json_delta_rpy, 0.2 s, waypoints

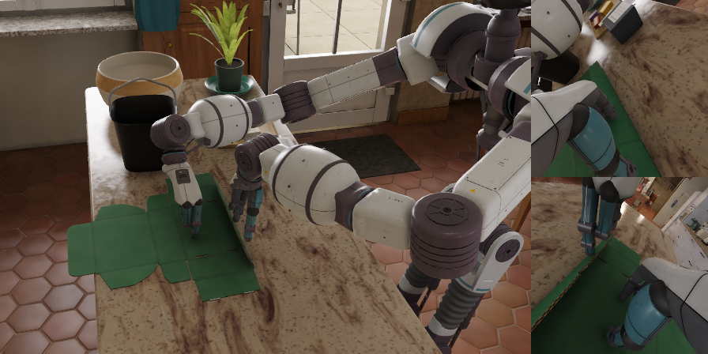R 764 -119 23, 0 1 -100, -1 100 1, 32, tips 22 23 153, 22 97 154, 9 54 87. L 649 -15 78, 17 20 -97, 0 98 20, 59, tips 22 -3 153, 19 -110 155, 8 -54 93. Base. Camera 947 1042 938, -27 -79 -55, -95 30 3

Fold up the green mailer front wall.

{"right": {"position": {"x": 0.3, "y": -3.2, "z": -20.9}, "rotation": {"roll": -0.5, "pitch": 0.4, "yaw": -0.1}, "grip": 0.30, "thumb": {"thumb_x": -0.2, "thumb_y": -3.1, "thumb_z": 0.7}, "index": {"index_x": -0.9, "index_y": 0.1, "index_z": -0.2}, "middle": {"middle_x": 0.0, "middle_y": 0.0, "middle_z": 2.3}}, "left": {"position": {"x": -16.2, "y": -3.0, "z": 0.2}, "rotation": {"roll": 0.8, "pitch": -0.6, "yaw": 0.4}, "grip": 0.49, "thumb": {"thumb_x": 0.0, "thumb_y": 0.1, "thumb_z": 0.0}, "index": {"index_x": 0.0, "index_y": 0.7, "index_z": 0.0}, "middle": {"middle_x": 0.0, "middle_y": 0.0, "middle_z": 0.1}}, "base": {"forward": -0.1, "left": 0.0, "turn_left": 0.0}}
